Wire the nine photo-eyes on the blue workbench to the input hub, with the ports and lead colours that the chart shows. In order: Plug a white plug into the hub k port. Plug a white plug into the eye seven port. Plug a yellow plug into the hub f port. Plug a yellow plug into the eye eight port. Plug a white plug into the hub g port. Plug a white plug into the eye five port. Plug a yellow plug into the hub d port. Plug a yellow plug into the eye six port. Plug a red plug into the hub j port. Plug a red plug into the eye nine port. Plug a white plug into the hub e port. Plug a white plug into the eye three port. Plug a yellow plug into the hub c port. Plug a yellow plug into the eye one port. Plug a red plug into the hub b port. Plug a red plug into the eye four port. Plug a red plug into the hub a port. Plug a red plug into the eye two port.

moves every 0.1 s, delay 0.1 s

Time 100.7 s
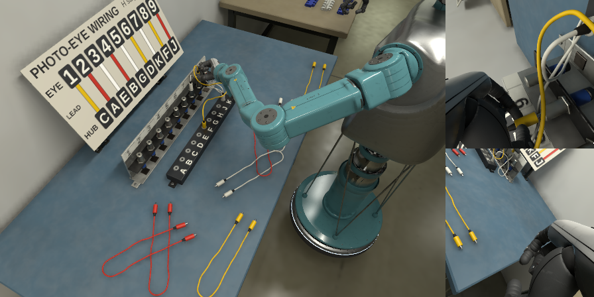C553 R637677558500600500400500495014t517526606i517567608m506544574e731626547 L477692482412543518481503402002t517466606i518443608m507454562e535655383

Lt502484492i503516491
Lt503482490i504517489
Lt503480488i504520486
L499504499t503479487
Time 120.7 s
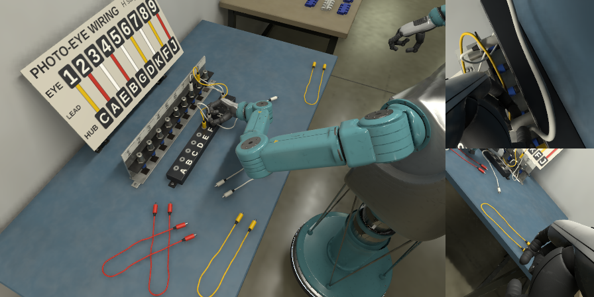C553 R667677494500600500403500525014t517526606i517567608m506544574e754626456 L487713445411538476528503404006t518469607i518437608m507457574e525666368

L510495503t500502500i500498500
L520491506i500499500
L528486508t500503500i500498500
L536481510e504501514
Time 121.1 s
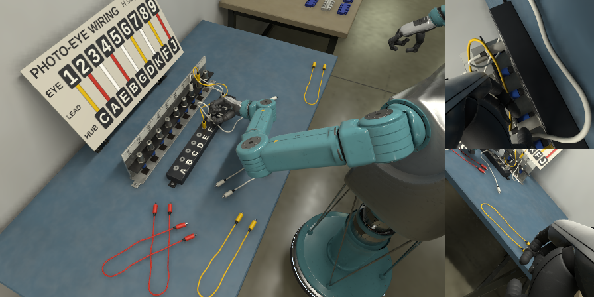C553 R667677494500600500403500525014t517526606i517567608m506544574e754626456 L493710447411538476527503404010t518471607i518435608m507457574e526667370

L541479512t500502500i500498500e506500517
L538480512501499495500t500502500
L532481511503499489500
L523484510505498481500
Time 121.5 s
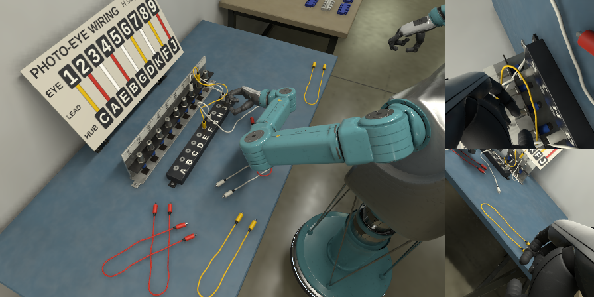C553 R667677494500600500403500525014t517526606i517567608m506544574e754626456 L510702452413543476528504404013t518473607i518433608m507457574e529667376

L516487511507497475500
L513489511509497472500
L513492511509497471500
L513495511510497471500e496496498
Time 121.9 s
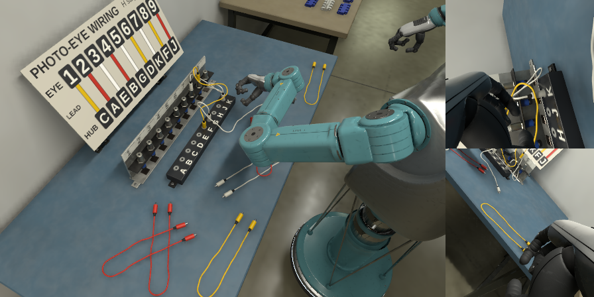C553 R667677494500600500403500525014t517526606i517567608m506544574e754626456 L518698457436574480533503406014t518474607i518433608m507457574e528666376

L513497512510497471500
L513497512511497471500
L513499512511497471500
L513499511511497472500
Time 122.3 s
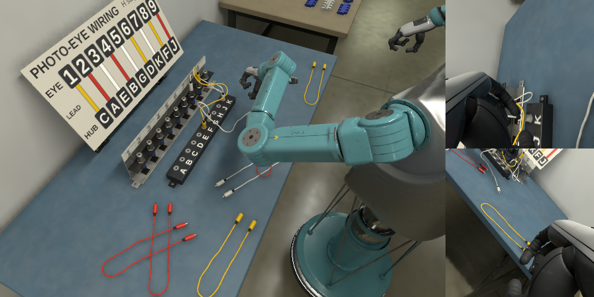C553 R667677494500600500403500525014t517526606i517567608m506544574e754626456 L526697462474596491538502407014t518474607i518433608m507457574e527666375

L514501511512497472500
L514505512512497472500
L514513512513497472500
L516526512513496473500
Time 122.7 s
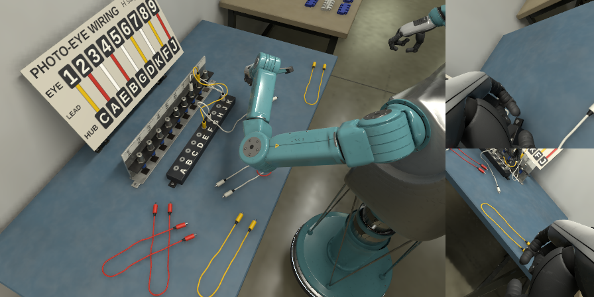C553 R667677494500600500403500525014t517526606i517567608m506544574e754626456 L533699468517598508542500409014t518474607i518433608m507457574e530671371

L516537512512496474500
L513535510510497480500
L509526507508498487500
L505514504504499493500
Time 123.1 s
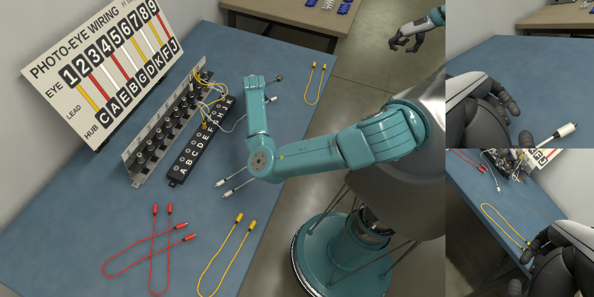C553 R667677494500600500403500525014t517526606i517567608m506544574e754626456 L540712473548584525547499412014t518474607i518433608m507457574e537680368

hold
hold
hold
L505503502
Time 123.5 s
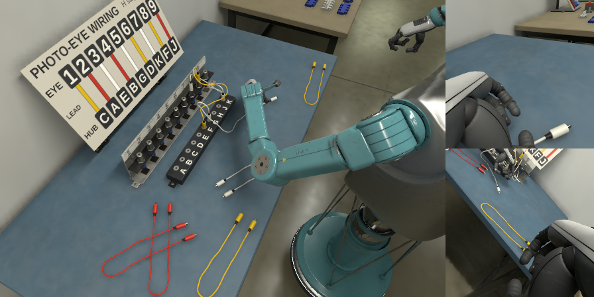C553 R667677494500600500403500525014t517526606i517567608m506544574e754626456 L542714474551582527547499412014t518474607i518433608m507457574e537680368

L510507504500499500500
L517512507500498500500
L521515509500497500500
L521517509
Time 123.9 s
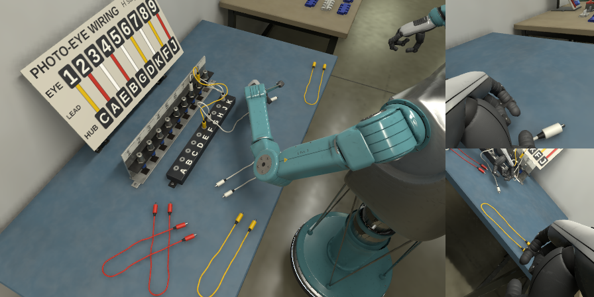C553 R667677494500600500403500525014t517526606i517567608m506544574e754626456 L547717476550582528549499413014t518474607i518433608m507457574e541683370

L517517508500498501500
L512515506
L507513503
L503509502
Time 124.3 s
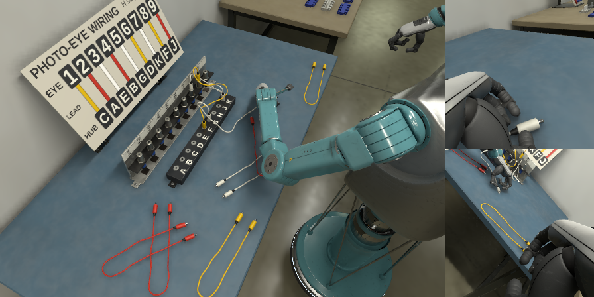C553 R667677494500600500403500525014t517526606i517567608m506544574e754626456 L553724480549582529551500414014t518474607i518433608m507457574e546686372

L501505501
hold
Lm499500500
Lt499500500i499499500
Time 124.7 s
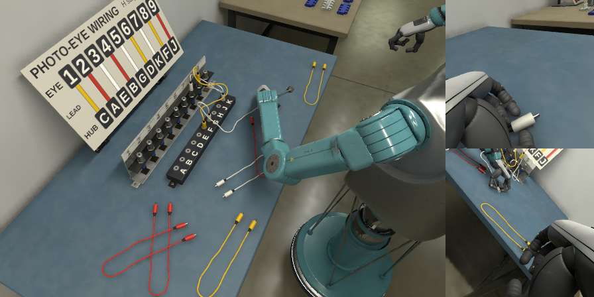C553 R667677494500600500403500525014t517526606i517567608m506544574e754626456 L554726480549582529551500414014t518474607i518433608m507457574e547686372

hold
hold
hold
Lt500497500i500502500
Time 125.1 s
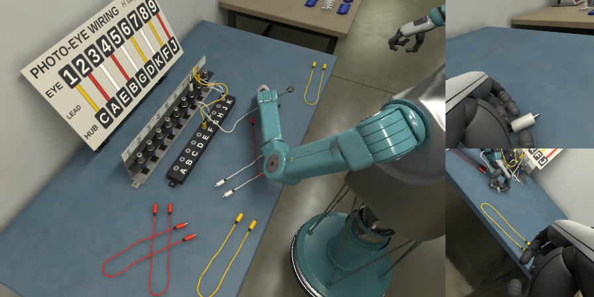C553 R667677494500600500403500525014t517526606i517567608m506544574e754626456 L554726480549582529551500414014t517474606i517433608m506457574e547686372

Lt500495500i500505500
hold
Li501505500
Lt500498500i501505500
Li501505500
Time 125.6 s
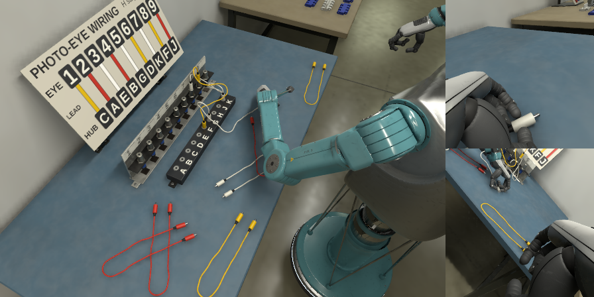C553 R667677494500600500403500525014t517526606i517567608m506544574e754626456 L554726480549582529551500414007t518469606i518438608m506457574e547686372

Lt500498500i500505500
Lt499497500i500505500
Lt500497498i500503498
Lt501489494i502510493m501500497
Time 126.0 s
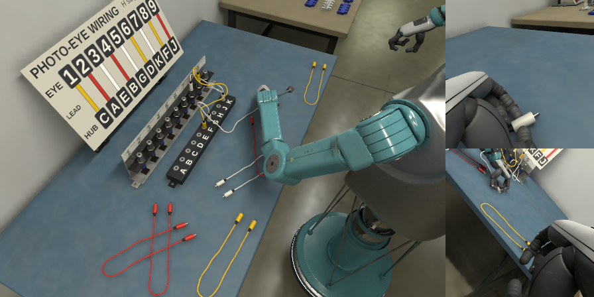C553 R667677494500600500403500525014t517526606i517567608m506544574e754626456 L554726480549582529551500414003t518467607i518442608m506457574e547686372

Lt502482489i504517488
Lt502486492i503514491m500500497
L500499500t502487494i503513493m500500497
L500495500t501489495i502512494m500500497
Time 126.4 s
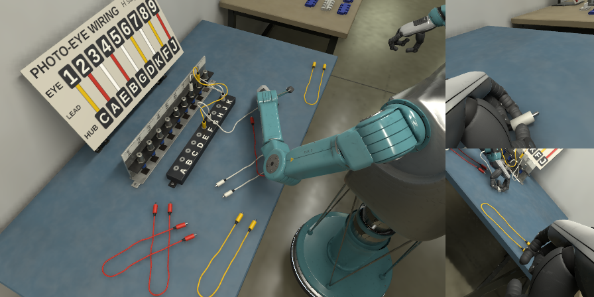C553 R667677494500600500403500525014t517526606i517567608m506544574e754626456 L554726480549582529551500414000t518465605i519443607m506457571e547686372

L500489500t501492497i502509496m500500497
L499480500499500501500m500500497
L497473499498501504500m500500497
L493468498494502511500t502491495i500510494m500500497
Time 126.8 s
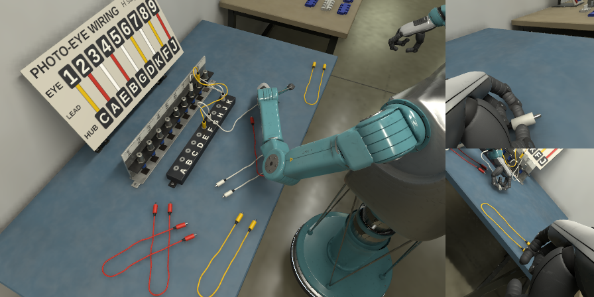C553 R667677494500600500403500525014t517526606i517567608m506544574e754626456 L553720480548583528551500414001t518466606i520443608m506457567e545685372

L490465496490502518500t502489494i501512493
L487463495487502523500t502486493i502514491m500499498e482476520
L485462494486503525500t502485492i503516490
L484462494486503525500t502483490i503517488m500499499
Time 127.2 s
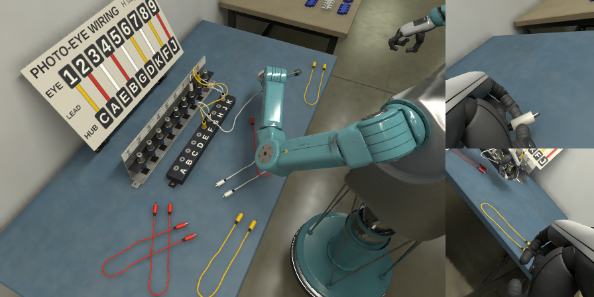C553 R667677494500600500403500525014t517526606i517567608m506544574e754626456 L548705477523596513548501412001t518465605i519443607m506456564e538675380

L485464494486503526500t503481489i504519487
L485466494486503526500
L483468493487504526500
L476477489489507524500
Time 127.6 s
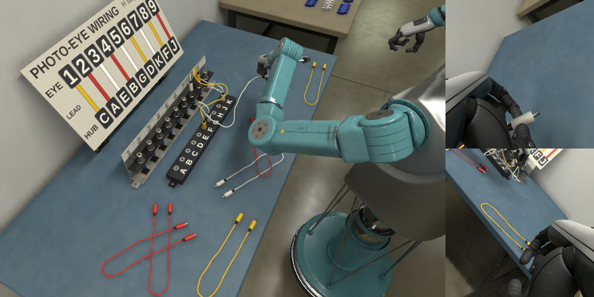C553 R667677494500600500403500525014t517526606i517567608m506544574e754626456 L539690473485599493544501410001t518465605i519443607m506455563e534664390

L469487485490509522500
L463496482492511521500t502483490i504517488
L460500481494512520500t502487493i503514491m500499499
L458502480495513520500t501491496i502510494m500499498e479491466
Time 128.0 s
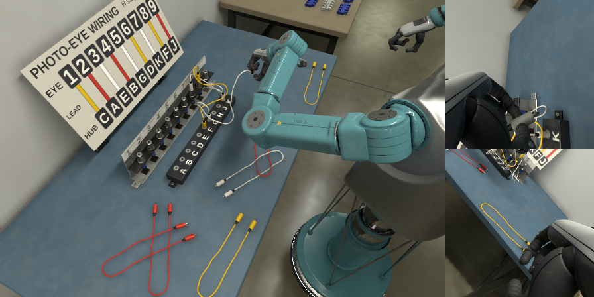C553 R667677494500600500403500525014t517526606i517567608m506544574e754626456 L524685466452586486531501405001t518465605i519443607m506455563e527659383

L458503479496513520500t501493497i502509495e480490462
L459503479498513520500
L459503479498513520500m500500501
L458503479499512519500
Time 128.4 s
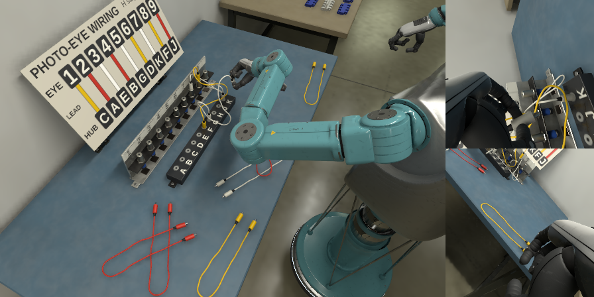C553 R667677494500600500403500525014t517526606i517567608m506544574e754626456 L505685458426567494511503401002t518466606i519443608m506454561e519656366

L457503479501512517500
L456504478501511512500
L456505478501510506500t501491496i502510494
L456505480501509502500i501510494
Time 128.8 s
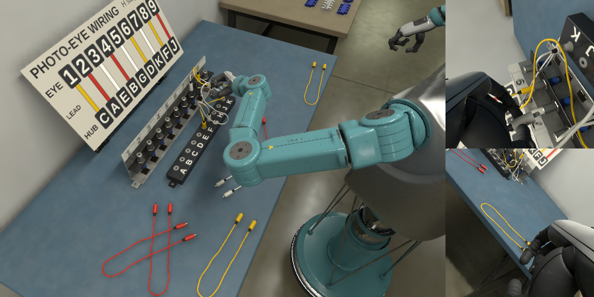C553 R667677494500600500403500525014t517526606i517567608m506544574e754626456 L485686449413549508493504400002t518466606i519443608m506454562e516651348

L458505482501508500500
L463504487501506500500t501492496
L468503494501504500500i502509495
L473503500
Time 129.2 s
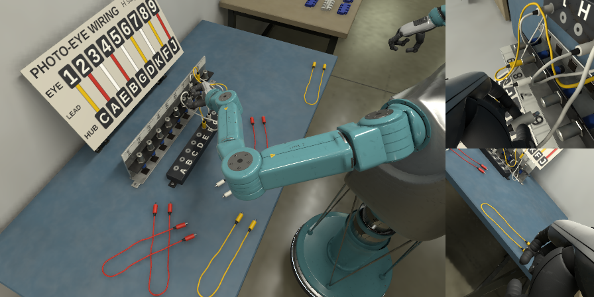C553 R667677494500600500403500525014t517526606i517567608m506544574e754626456 L468688443414548518482505402002t518466606i518443607m506454562e515647342

L477503504t500490496i502510495
L483503504
L489502503
L495501501
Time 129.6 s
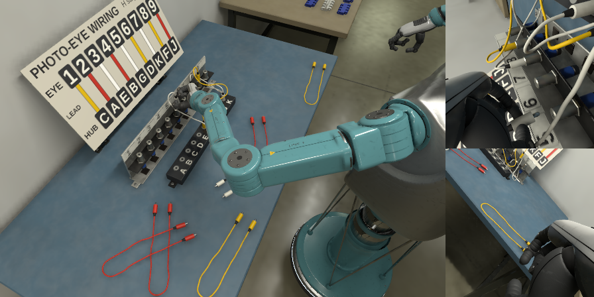C553 R667677494500600500403500525014t517526606i517567608m506544574e754626456 L459689444414548519482505402002t518466606i519443608m506454562e515647345

hold
hold
hold
hold
hold
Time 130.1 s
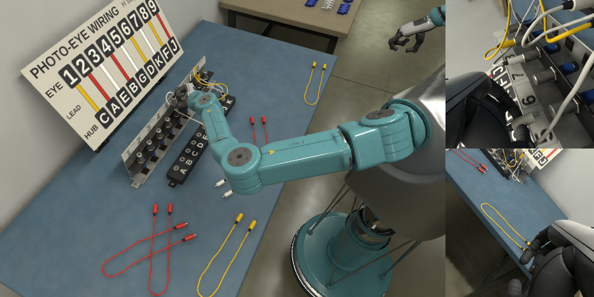C553 R667677494500600500403500525014t517526606i517567608m506544574e754626456 L458689444414548519482505402002t518466606i519443608m506454562e515647345

hold
L499503500498500502500
L499506501497500504500
L499507501497500505500
L499508500497500505500
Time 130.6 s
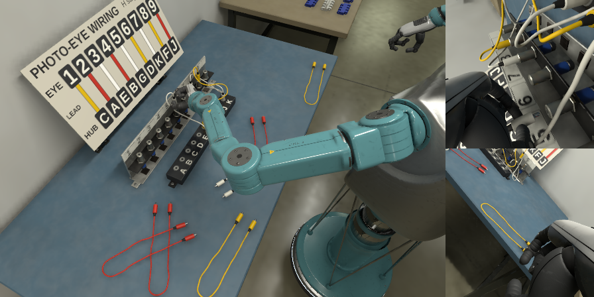C553 R667677494500600500403500525014t517526606i517567608m506544574e754626456 L458691444412544517481501402002t518466606i519443608m506454562e516649346

L500508499e500501503
L500506500e500500502
L499504500
L500505499
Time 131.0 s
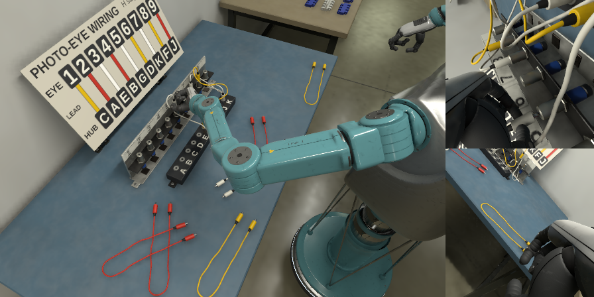C553 R667677494500600500403500525014t517526606i517567608m506544574e754626456 L458693444411542516481499402002t517466606i519443608m506454562e516649347

Lt502489495i502512494m500501500
Lt502487493i503514492
Lt502485492i503516491
Lt503483490i504517489
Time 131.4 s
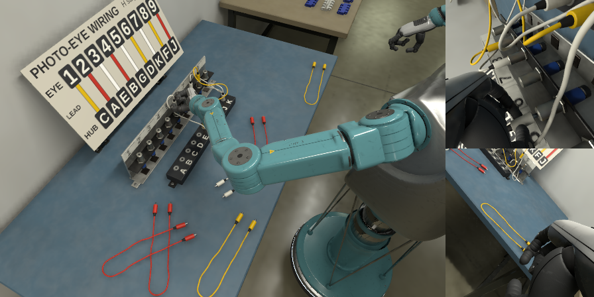C553 R667677494500600500403500525014t517526606i517567608m506544574e754626456 L458693444411543517481499402001t517465606i518443608m506455562e516650347

L500503499t503480489i504520487
L500505499t503479488i504520486
L500507499
L501508499
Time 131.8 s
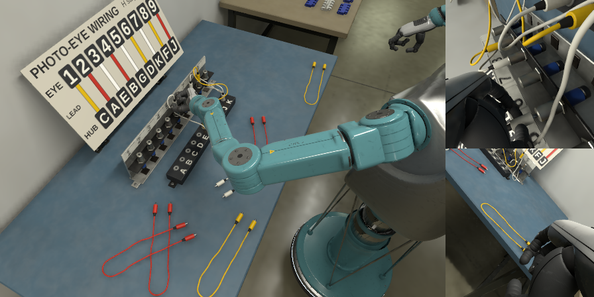C553 R668677494500600500403500525014t517526606i517567608m506544574e754626456 L458694444411542517481500402000t516464605i519443608m506455562e516650347

L501509498
L500510498
L500511498
L500512497
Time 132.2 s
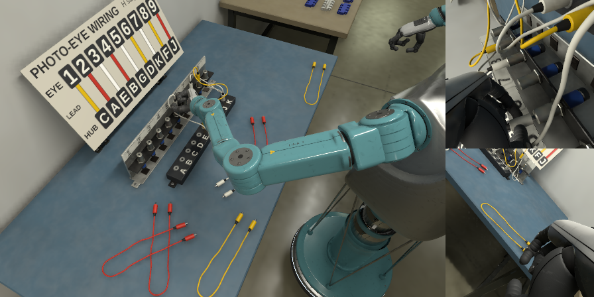C553 R668677494500600500403500525014t517526606i517567608m506544574e754626456 L458695445411542517481500402000t515464605i519443608m506455562e516651348

L499514497
hold
hold
L500510498
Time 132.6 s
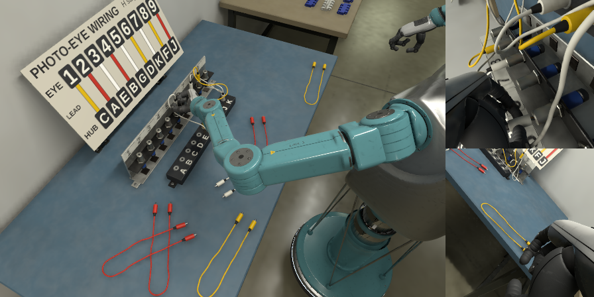C553 R668677494500600500403500525014t517526606i517567608m506544574e754626456 L458695445411542517481500402000t514464605i519443608m506455562e517651348

L500508498
L500506499
L500504499
hold
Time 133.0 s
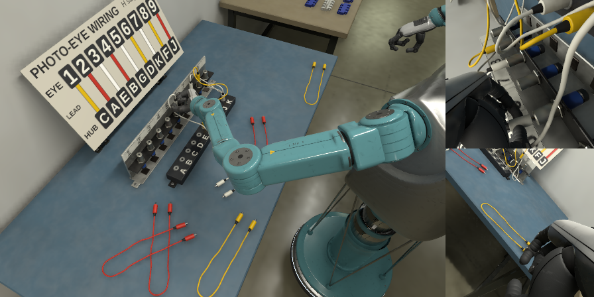C553 R667677494500600500403500525014t517526606i517567608m506544574e754626456 L458695445411542517481500402000t514464605i519443608m506455562e516651348

hold
L500506497
L500507496499500500500
L499508496
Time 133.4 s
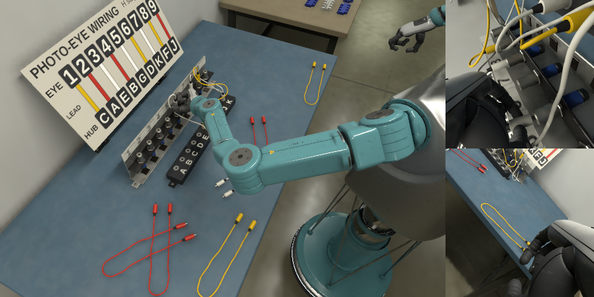C553 R668677494500600500403500525014t517526606i517567608m506544574e754626456 L458695445411542517481500402000t515464605i519443608m506455562e516651347

L499509495
L499510495
L499511495
L499513496
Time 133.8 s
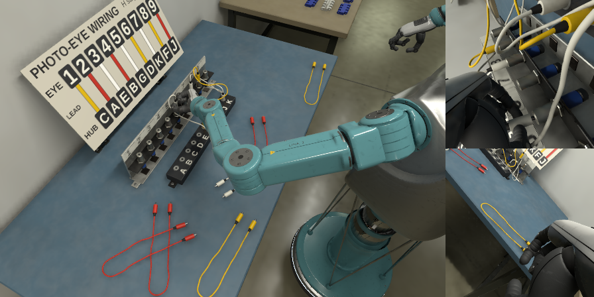C553 R668677494500600500403500525014t517526606i517567608m506544574e754626456 L458695444411542517481500402000t514464605i519443608m506455562e516651347

hold
L499513494
L500513493
hold
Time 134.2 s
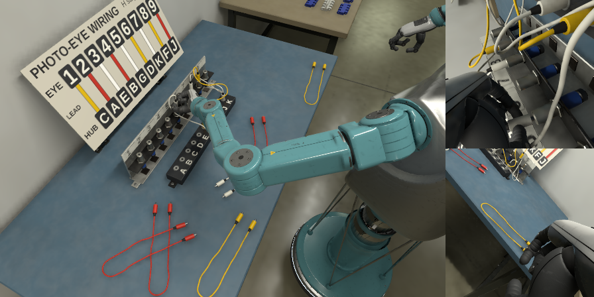C553 R668677494500600500403500525014t517526606i517567608m506544574e754626456 L458695444411542517481500402000t514464605i519442608m506455562e517651347

L501513495
L500513497
L498514498
L497514498
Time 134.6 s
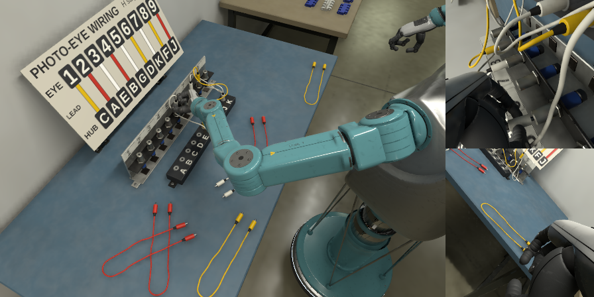C553 R668677494500600500403500525014t517526606i517567608m506544574e754626456 L458695444411542517481500402000t514464605i519442608m506455562e517651347

L496514497
hold
L497514495
L498514495
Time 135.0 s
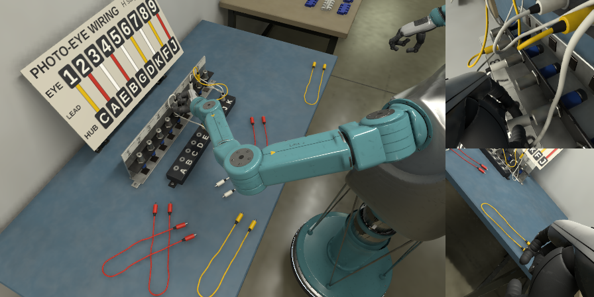C553 R668677494500600500403500525014t517526606i517567608m506544574e754626456 L458695444411542517481500402000t513463605i519442608m506455562e517652348

L499513495
L500510496
L500507497
L500505497
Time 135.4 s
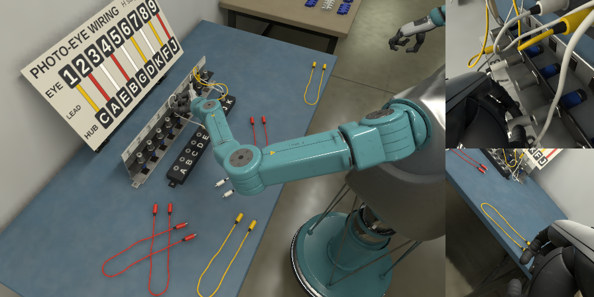C553 R668677494500600500403500525014t517526606i517567608m506544574e754626456 L458695444411542517481500402000t514464605i519442608m506455562e516651347

L500504498
L500504498
hold
hold
L499503498
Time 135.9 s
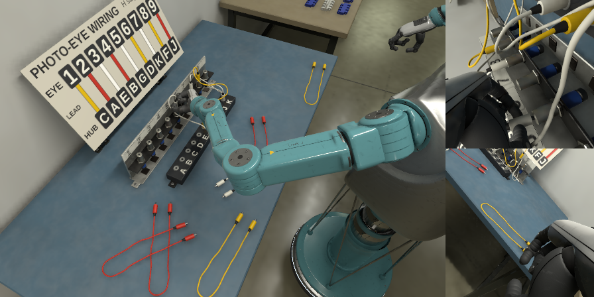C553 R667677494500600500403500525014t517526606i517567608m506544574e754626456 L458695444411542517481499402000t515464605i519442608m506455562e516651347

L498502498
L498500498
L498499499
L498498499
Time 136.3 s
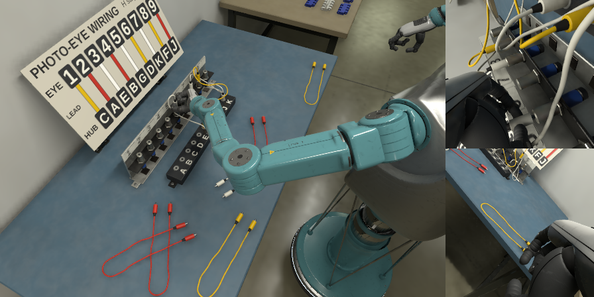C553 R667677494500600500403500525014t517526606i517567608m506544574e754626456 L458694444411543516481499402000t516464605i519442608m506455562e516650347

L499498499
hold
L500498500
hold
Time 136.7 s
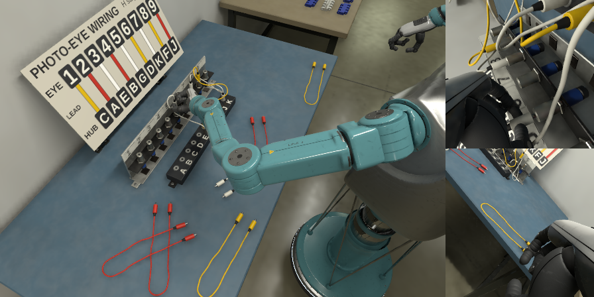C553 R667677494500600500403500525014t517526606i517567608m506544574e754626456 L458694444411543516481499402000t516464605i519442608m506455562e516650347

hold
hold
L499502499
L499504498
L499506497
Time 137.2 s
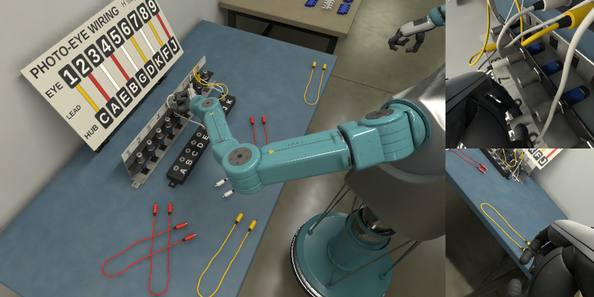C553 R667677494500600500403500525014t517526606i517567608m506544574e754626456 L457694444411542516481499402000t516464605i519442608m506455562e516650347

L499509497
L499511497
L499512497
L498513497
